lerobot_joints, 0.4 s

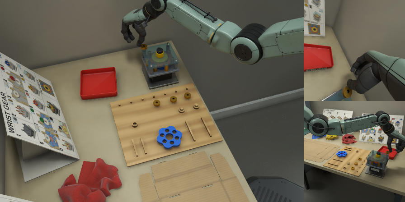R joints 8 45 55 2 -63 -3, 857 -91 969, 0 0 -100, 99 -10 1, 28, tips 24 35 148, 31 81 150, 8 82 150, -13 48 80. Torso joints 720. Base. Camera 263 715 1786, 34 -53 -77, -85 -52 -2
{"j1.pos": 8.4, "j2.pos": 45.3, "j3.pos": 54.7, "j4.pos": 1.6, "j5.pos": -62.7, "j6.pos": -2.9, "grip.pos": 24, "thumb_x.pos": 23.7, "thumb_y.pos": 34.8, "thumb_z.pos": 147.9, "index_x.pos": 31.0, "index_y.pos": 81.3, "index_z.pos": 149.7, "middle_x.pos": 8.4, "middle_y.pos": 81.7, "middle_z.pos": 149.9, "ring_x.pos": -13.3, "ring_y.pos": 48.3, "ring_z.pos": 79.6, "t1.pos": 720.4, "forward.pos": 0.0, "left.pos": 0.0, "turn_left.pos": 0.0}

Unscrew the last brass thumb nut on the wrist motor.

{"j1.pos": 8.5, "j2.pos": 41.4, "j3.pos": 64.7, "j4.pos": 1.5, "j5.pos": -68.9, "j6.pos": -2.8, "grip.pos": 35, "thumb_x.pos": 20.3, "thumb_y.pos": 21.6, "thumb_z.pos": 149.3, "index_x.pos": 31.1, "index_y.pos": 80.9, "index_z.pos": 149.6, "middle_x.pos": 8.5, "middle_y.pos": 81.5, "middle_z.pos": 149.8, "ring_x.pos": -13.3, "ring_y.pos": 48.8, "ring_z.pos": 79.6, "t1.pos": 720.3, "forward.pos": 0.0, "left.pos": 0.0, "turn_left.pos": 0.0}
